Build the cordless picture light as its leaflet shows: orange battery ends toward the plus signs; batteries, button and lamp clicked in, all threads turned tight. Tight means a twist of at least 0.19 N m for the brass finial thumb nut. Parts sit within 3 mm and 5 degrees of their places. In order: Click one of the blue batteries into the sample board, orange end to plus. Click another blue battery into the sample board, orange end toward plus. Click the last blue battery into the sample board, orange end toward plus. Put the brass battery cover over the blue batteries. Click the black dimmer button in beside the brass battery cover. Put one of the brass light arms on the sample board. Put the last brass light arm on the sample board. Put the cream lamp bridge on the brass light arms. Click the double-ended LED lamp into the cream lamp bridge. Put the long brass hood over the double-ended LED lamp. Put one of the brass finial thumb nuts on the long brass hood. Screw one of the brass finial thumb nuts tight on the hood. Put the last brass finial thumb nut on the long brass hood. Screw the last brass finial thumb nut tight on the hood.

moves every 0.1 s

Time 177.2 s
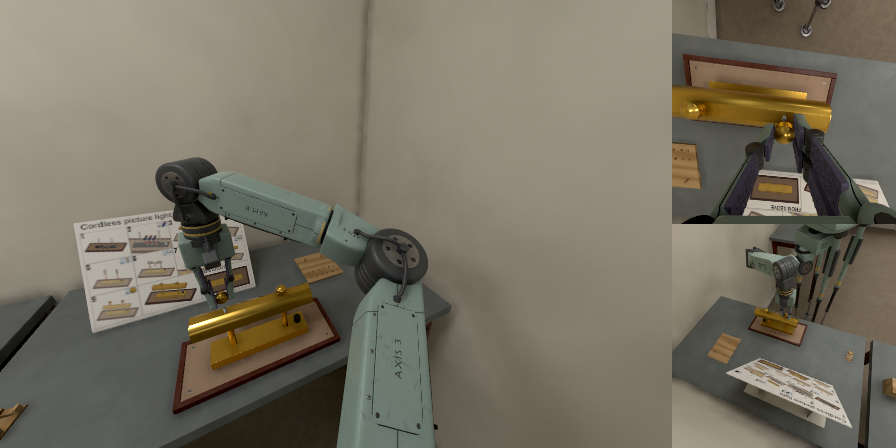C523 R440582344500600501417500445022e523552328

R505502493
R503503496
R501504498
R500504500
R500504500
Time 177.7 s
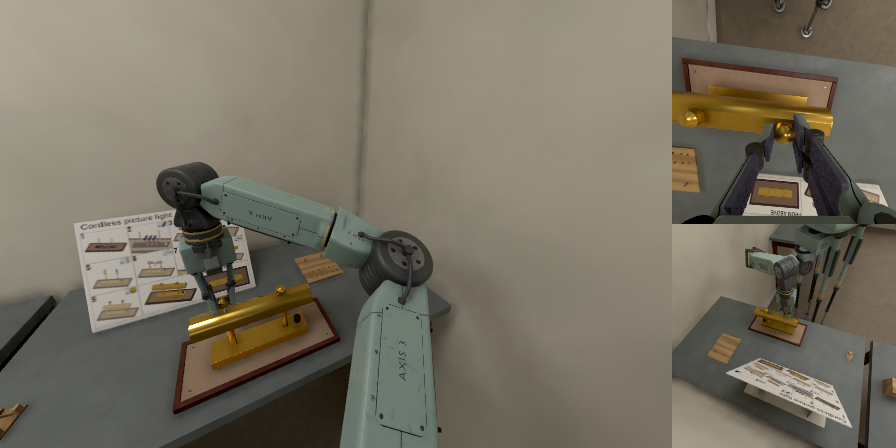C523 R441584343500600500417500445022e525552328

R500505500
R499505500
R499505501
R500505500
hold
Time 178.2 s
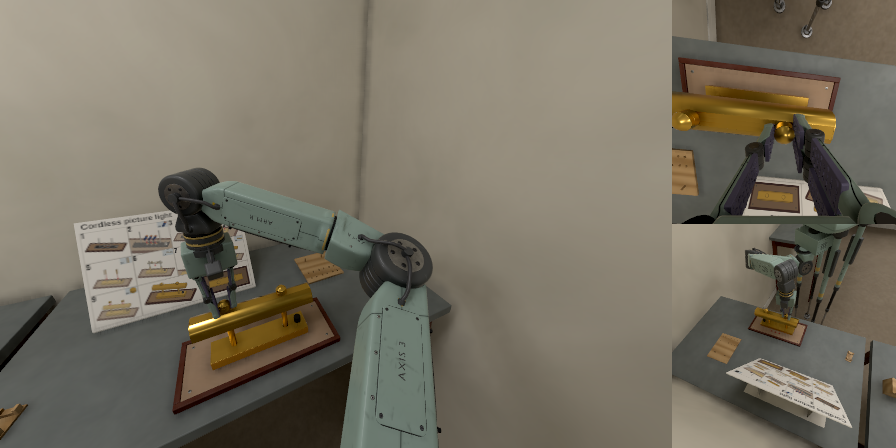C523 R441586343500600500417500445023e526554328

R500502500
hold
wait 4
R500501500500512500500
R500501500500533500500
R500501500500549500500
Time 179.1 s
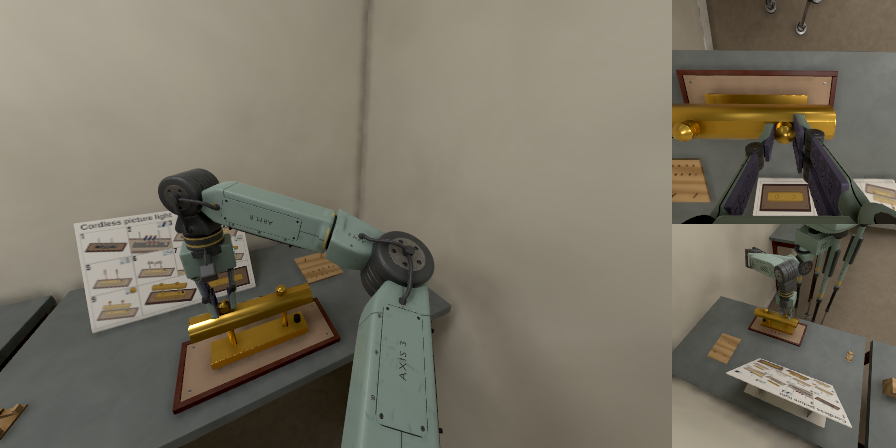C523 R441587343500600500407500462022e526552327

R500501500500555500500
R500501500500556500500
R500501500500555500500
R500501500500555500500e502492495
R500501501500555500500e501504502
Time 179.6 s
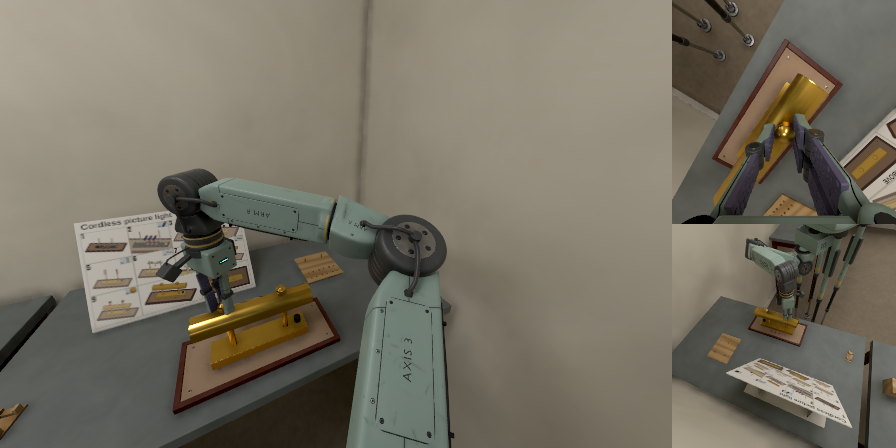C523 R441587343500600500417500556022e527544323

R501501501500555500500e501503501
R501501500501556500500e501503501
R501501500501556500500e501499499
R501501500500556500500e501502501
R501501500501556500500e501498499
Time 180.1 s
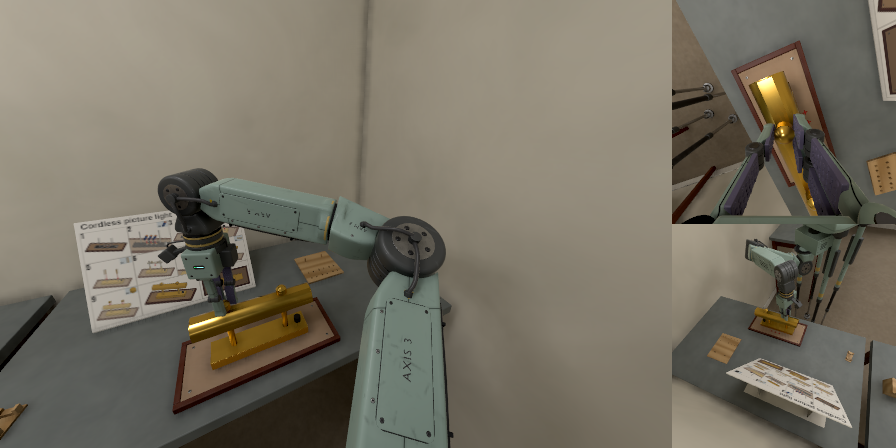C523 R441587343500600500501500600022e527545324

R501501500501555500500e501502501
R501501500500556500500e501498499
R501501500500556500500e500501500
R501501500500555499500e500497498
R501501500500556500500e500502501
